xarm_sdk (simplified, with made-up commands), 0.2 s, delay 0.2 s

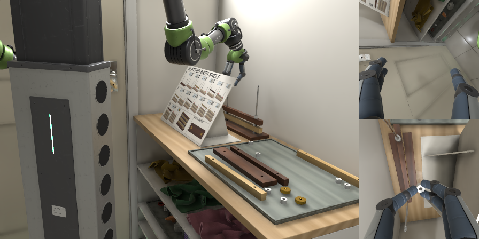R 557 -389 218, -9 8 -99, -67 73 12, 5, tips 0 -12 145, 12 12 146, -12 9 146. L 237 193 66, 75 -13 -64, -63 11 -77, 126, tips 0 75 145, 12 -74 147, -12 -74 147. Base. Camera -929 -583 475, 92 27 -28, 29 -96 2
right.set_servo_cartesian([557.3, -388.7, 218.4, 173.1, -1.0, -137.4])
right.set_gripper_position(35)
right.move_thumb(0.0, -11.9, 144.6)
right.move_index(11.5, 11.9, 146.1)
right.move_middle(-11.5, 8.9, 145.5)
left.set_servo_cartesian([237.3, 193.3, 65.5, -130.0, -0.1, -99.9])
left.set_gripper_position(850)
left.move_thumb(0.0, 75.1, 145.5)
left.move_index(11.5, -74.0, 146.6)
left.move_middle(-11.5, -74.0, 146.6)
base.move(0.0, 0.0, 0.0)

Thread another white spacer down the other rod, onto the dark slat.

right.set_servo_cartesian([644.8, -357.4, 262.8, 179.3, -0.1, -130.5])
right.set_gripper_position(0)
right.move_thumb(0.0, -6.3, 142.0)
right.move_index(11.5, 5.7, 143.7)
right.move_middle(-11.5, 5.4, 144.6)
left.set_servo_cartesian([237.5, 193.3, 65.5, -129.9, -0.1, -99.9])
left.move_thumb(0.0, 75.2, 145.4)
left.move_index(11.5, -74.1, 146.5)
left.move_middle(-11.5, -74.1, 146.5)
